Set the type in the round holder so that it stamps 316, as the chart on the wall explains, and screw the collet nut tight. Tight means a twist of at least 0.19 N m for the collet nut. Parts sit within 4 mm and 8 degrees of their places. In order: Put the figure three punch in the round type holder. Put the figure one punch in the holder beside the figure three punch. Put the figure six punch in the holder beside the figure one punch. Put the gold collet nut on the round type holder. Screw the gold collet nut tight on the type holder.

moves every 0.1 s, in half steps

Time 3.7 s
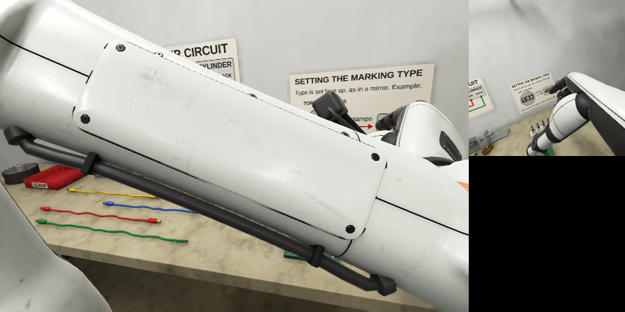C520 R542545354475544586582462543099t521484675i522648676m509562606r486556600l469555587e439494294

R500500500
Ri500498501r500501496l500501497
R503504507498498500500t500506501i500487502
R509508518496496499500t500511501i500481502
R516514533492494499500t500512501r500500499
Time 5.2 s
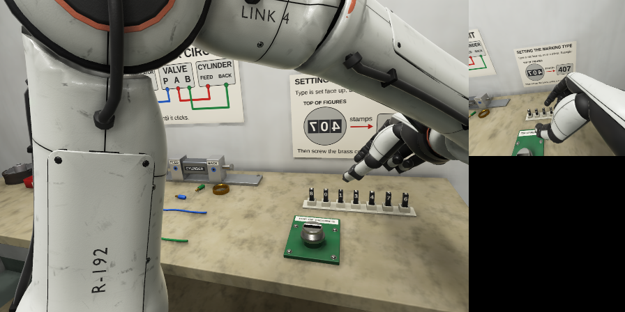C520 R560567394453570553560482578033t521526677i522599678m509562606r486557594l470555585e487493300

R539544590479484494500t501511500i500495500
R537542588481484495500t501511500
R538542586481484495500t500502499i500493498m500500499r500500499l501500499
R533546577485486495500t500501500i500499500m499500500
R525550563489490496500t500501500i500499500m499500500
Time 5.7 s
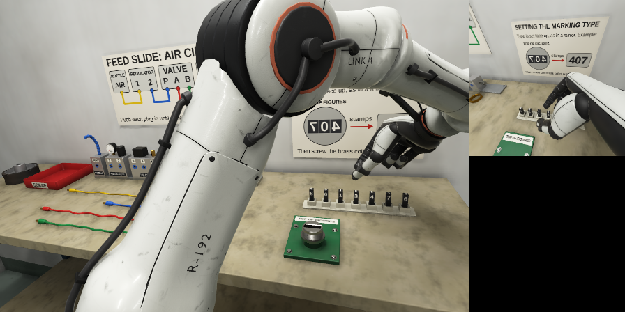C520 R572581418447581526543499590017t522538676i522590677m509562605r486557594l470555584e510506318

R517548542494494497500t500508499i500494499m500500498r500501498l500500498
R513548529t499501500i499501500m501500500r500500501l500500501
R507538516500502498500t499500500r500500501l500500501
R503526507t500498501m500500502
R500510502
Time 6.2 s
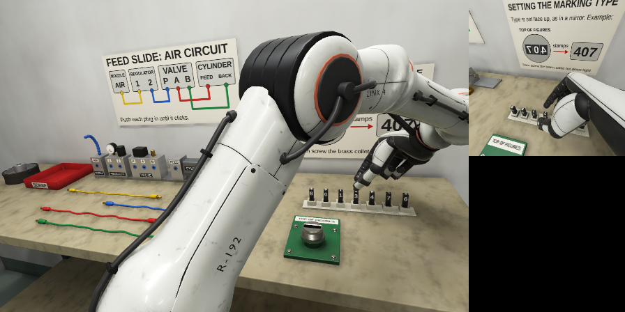C520 R575593426447582522540502592015t521540676i521591678m509562605r486557594l470555585e517514325

hold
hold
R498498498
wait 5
R496494497
hold
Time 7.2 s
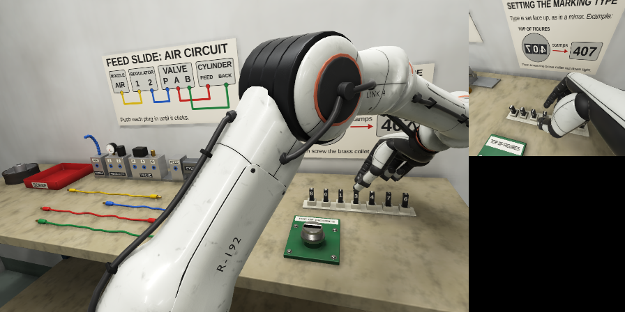C520 R575593426447582522540501591015t521540677i521592678m509562606r486557594l470555585e517514325

hold
hold
R500508502
R501516508
R502524513
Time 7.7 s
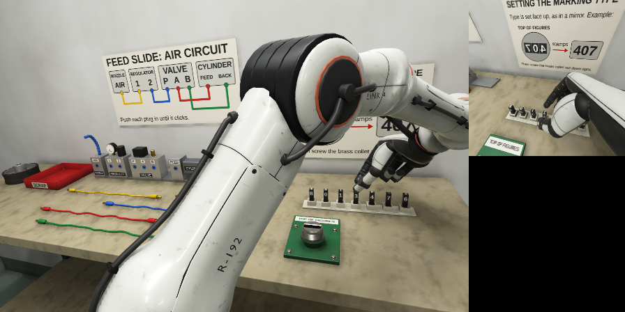C520 R576595426447582522540501591015t521540677i521592678m509562606r486557594l470555585e517515325

R503526515t500504500i500497500
R503526509t500504499i500497499m500500499r500500499
R500522502t500510498i501491498m500500496r500500497l500501497
R498518498t500502500i500498500m499500500r499500500l501500500
R498514498t501506499i501494499m500500498r500500498l500500499
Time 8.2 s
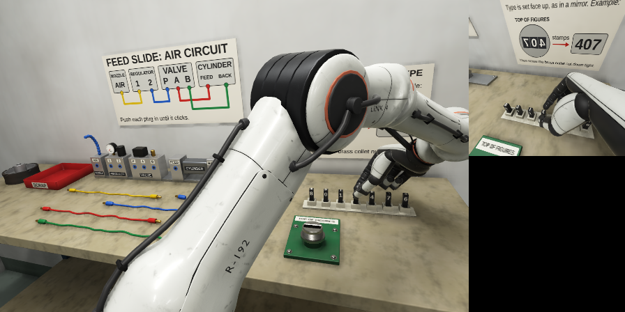C520 R576602429447582522540501592004t521548676i522585677m509562603r486557592l470556583e520518328

R498508500t500497501i500503501m500500502r500500502l500500502
Rr500500501l500500501
Ri499504501
Rt500502500i500499500
Rt500505500i500496500
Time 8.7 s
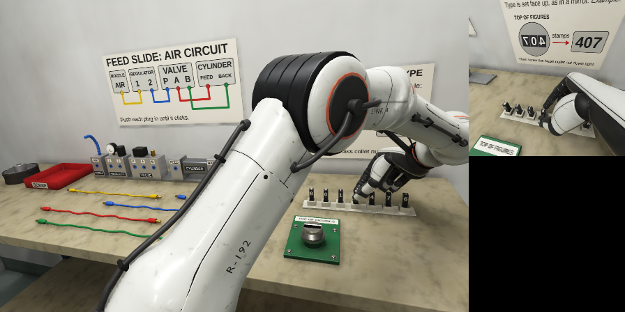C520 R576603429447582522540501591006t522547676i522587678m509562605r486557594l470555585e520518328

hold
Rt500504500i500496500
Rt500504500i500496500
Ri500496500
Rt499500500i500499500
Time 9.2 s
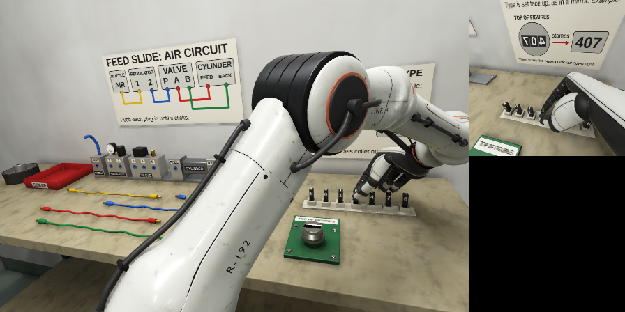C520 R576603429447582522540501591000t522552677i522582678m509562605r486557594l470555585e520518328

Rt500506498i501494498m500500498r500500498l501500499
Rt501513495i502488495m500499495r500500496l501500496
Rt502517494i503484494r500500496
Rm500500495r500500496l501501496
R498494498m500500495r500500496l501501496
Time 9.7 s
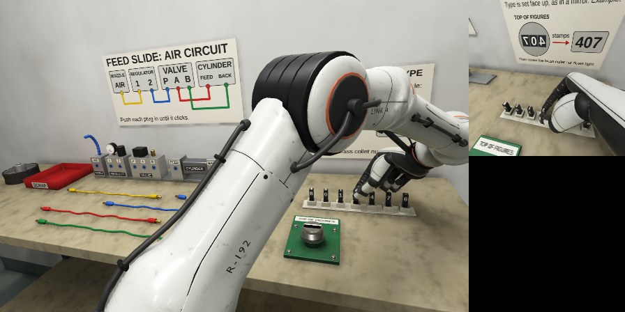C520 R576603429447582522540501591000t522553676i523581677m509562599r486557589l470556580e520518328

R498480498r500501496
R496462497m500500496r500501496l500501497
R495444495m500500496r500501496l500501497
R488436490
R470442474m500500496r499501496l500501497
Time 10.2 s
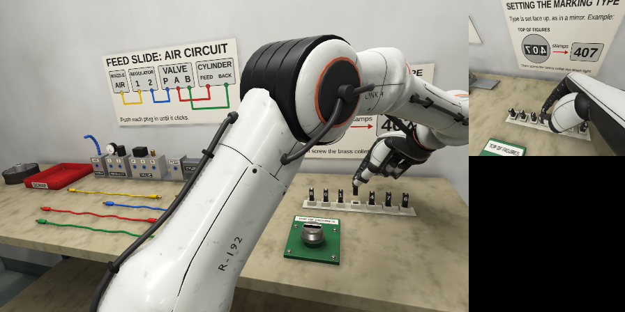C520 R575592427448582523541501591000t522553676i523581677m509562593r486558583l470558575e517515326

R451458457
R433478441m500501497r499502498l500501498
R421494431
R413502428500498500500m500502498r500502499l500501499
R414500426
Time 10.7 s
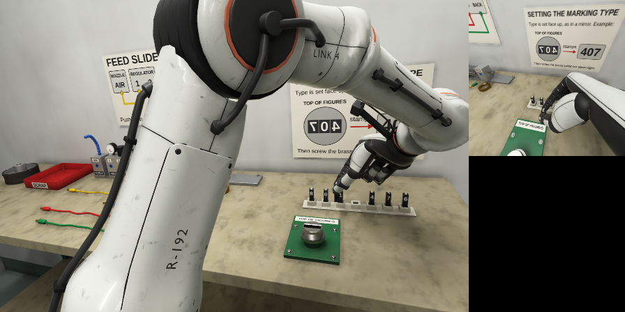C520 R555588411448582524541499591000t522553676i523581677m509564589r486560580l469559572e500500313

R422500433
R433502441
R452502459
R472500477
R486500489
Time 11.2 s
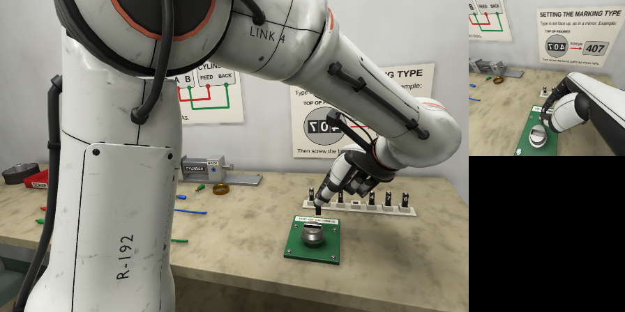C520 R542588400448582524541500591000t522553676i523581677m509564589r486560580l469560572e487493304

R495498495500498502500
hold
hold
R498500500
hold
hold
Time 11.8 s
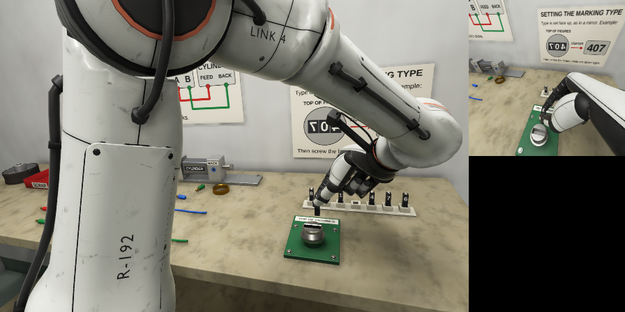C520 R542588399448582523541500591000t522553676i523581677m509564589r486560580l469560572e487493304

hold
R500500500
Rt503516495r500501499
hold
hold
R496498489
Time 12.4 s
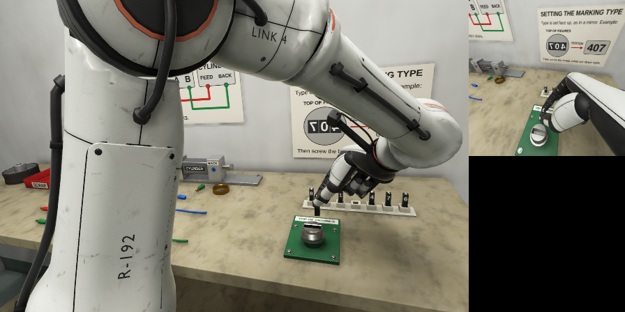C520 R542589399448582523540500591000t522553676i523581678m509564589r486561579l469560572e487493304

R492498478
R489500470
R488500467
R491502472
R493504481
